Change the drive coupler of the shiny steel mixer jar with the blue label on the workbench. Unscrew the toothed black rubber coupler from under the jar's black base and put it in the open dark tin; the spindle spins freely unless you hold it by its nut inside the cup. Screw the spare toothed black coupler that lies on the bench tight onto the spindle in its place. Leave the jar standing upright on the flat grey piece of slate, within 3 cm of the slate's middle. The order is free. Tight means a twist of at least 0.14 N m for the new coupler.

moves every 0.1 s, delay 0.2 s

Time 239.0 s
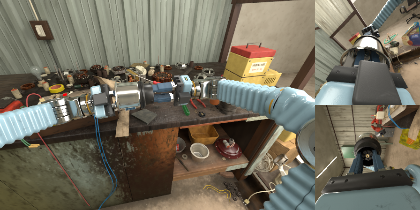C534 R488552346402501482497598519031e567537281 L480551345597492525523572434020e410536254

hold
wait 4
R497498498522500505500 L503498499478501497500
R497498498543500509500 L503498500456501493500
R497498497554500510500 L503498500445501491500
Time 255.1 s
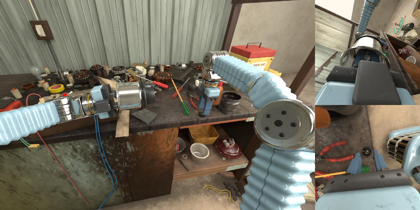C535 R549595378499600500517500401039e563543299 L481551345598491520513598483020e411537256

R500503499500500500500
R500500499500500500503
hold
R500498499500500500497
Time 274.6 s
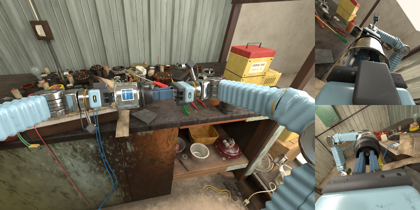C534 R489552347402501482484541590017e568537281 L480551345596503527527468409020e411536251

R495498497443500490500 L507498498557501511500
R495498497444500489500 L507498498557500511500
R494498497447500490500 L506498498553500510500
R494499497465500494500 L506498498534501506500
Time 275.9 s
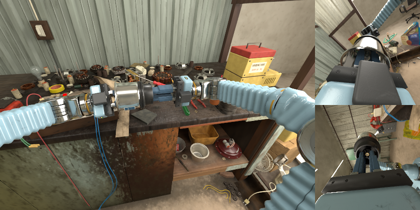C534 R490552347402500481499600502017e568537282 L481551345597494525522571433020e411536254

R506498500522501504500 L500498499481500496500
R503498499543500508500 L500498499463500493500
R501499499554500510500 L500498500453500491500
R500499499556500510500 L500498500452500491500
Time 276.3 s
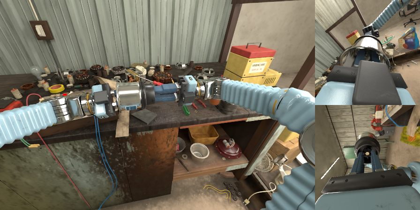C534 R492552347402500482494595532024e569537281 L481551345596496526525550417020e411536253

R500499499557500510500 L500498499451500490500
R500498499557500510500 L500498499451500490500
R500498499557500511500 L500498499451500490500
R500499499556500511500 L499498500452501491500
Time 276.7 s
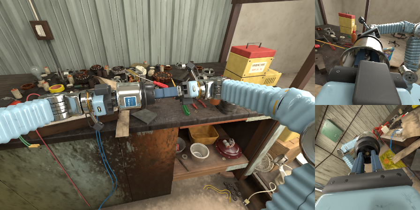C534 R492552347402501482484541590024e569537281 L481551345596502527527481406020e411536251

R500499499557500510500 L499498500451501491500
R500498499557500510500 L500499500450500491500
R500498499556500510500 L501499499451500490500
R500499499556500510500 L500499499452500490500
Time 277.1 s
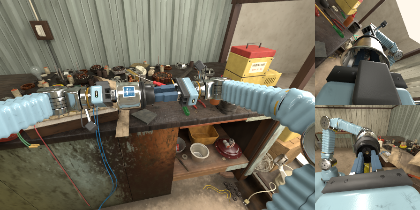C534 R492552347401501483483471594024e569537280 L481552345597507523521427435020e411536253

R499499499557500510500 L500498499451500490500
R500498499553500510500 L500498498454500491500
R500498499535499506500 L500498499470500495500
L500498499488500498500
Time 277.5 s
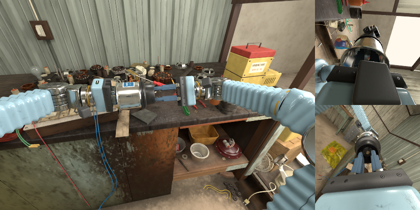C534 R492552347401500484494407536024e569537280 L481552345598509517508400505020e411537257

R500499499502500500500 L500498499
hold
hold
hold
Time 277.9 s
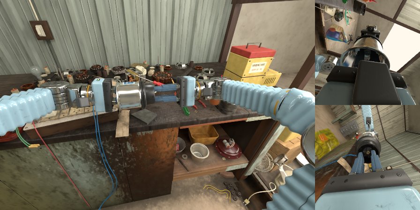C534 R492552347401500483495403524024e569537280 L481552345598509516507401516020e411537257

R497497498501500501500
R494496497502500501507
hold
hold
hold
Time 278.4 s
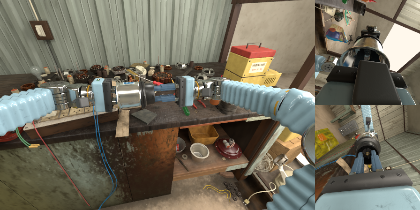C534 R491551347401500483496403523031e569537280 L481552345598509516507401516020e411537257

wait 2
R499498499
R497498499
R496498498
R494499498
R494499498
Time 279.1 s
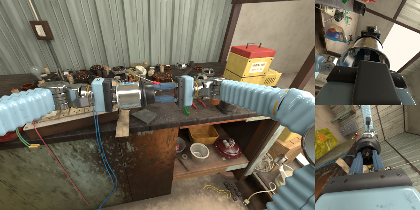C534 R490551347401500483496403523031e569537280 L481552345598509516507401515020e411537257

R493499498
R494498498
hold
R496498498
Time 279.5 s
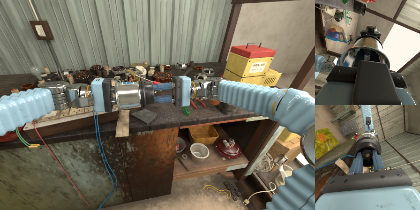C534 R488552346401500483496403523031e568537280 L481552345598510516507401516020e411537257

hold
hold
R497498497500500500469
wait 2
R496498498
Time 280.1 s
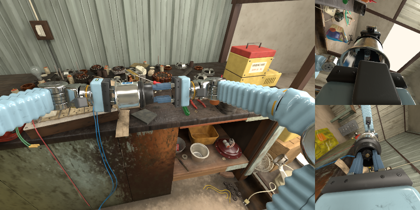C534 R488552346401500484496403523031e568537280 L480552345598510516507401516020e411537257

hold
hold
hold
hold
hold
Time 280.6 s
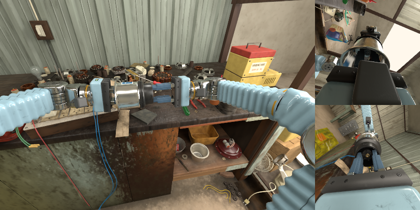C534 R488552346401500484496403523029e568537280 L480552345598509516507401516020e411537257

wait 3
R497498498480499496500 L504498499521500504500
R497498498459500493500 L504498499542500507500
R497498497448500491500 L504498498552500509500
R496498497450500491500 L504498498550500510500
R496498498467500494500 L504498499532500507500
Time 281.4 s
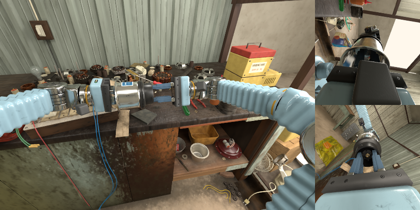C534 R488552346401501483491413548029e568537280 L480552345598509519511401488020e411537255

L504499499513501503500
hold
hold
R497498497491500499500 L504498498509501502500
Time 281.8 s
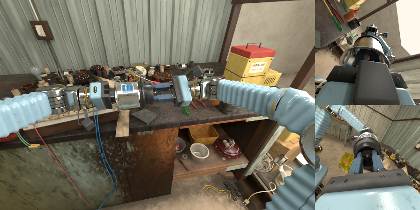C534 R488552347401501483485446583029e568537280 L480552345597507523519419445020e411536253

R497498497484500497500 L504498498516501503500
R497498498488499498500 L504498498513500503500
R497498498495499499500
L504499499
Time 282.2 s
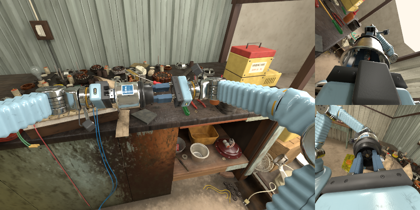C534 R488552346401501483485458589029e568537280 L480551345597506524521428434020e411536253

hold
hold
R497498497491500498500 L504498498509501502500
R497498497484500497500 L504498498516501503500
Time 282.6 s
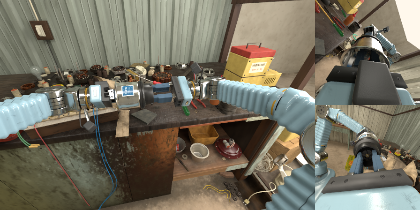C534 R488552346401501483484460590029e568537281 L480551345597506525522429433020e411536253

R497498498488500498500 L504499498513500503500
R497498498495499499500 L504499499
hold
hold
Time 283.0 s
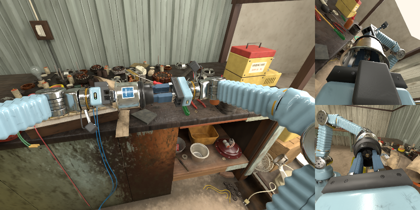C534 R488552346401501483484473595029e568537280 L480551345597505525523440424020e411536252

R497497498496500500500 L504499499504501501500
R497497498492500499500 L504499499508501502500
hold
hold
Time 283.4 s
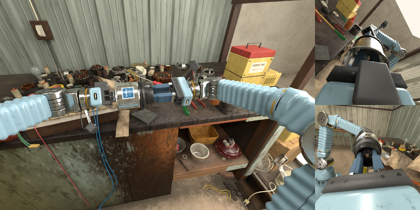C534 R488552346401501483483476595029e568537281 L480551345597505526524442422020e411536252

L504499498
hold
hold
R497498498495500499500 L504499499505501501500
R497498498492500499500 L504499498508501502500
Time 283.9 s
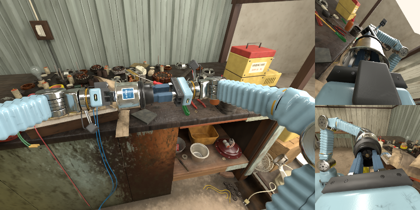C534 R488552346401501483483480597029e568537281 L480551345596505526524446420020e411536252

R496498498493500499500 L504499498507500502500
hold
hold
R497498498495500500500 L504499499505501501500
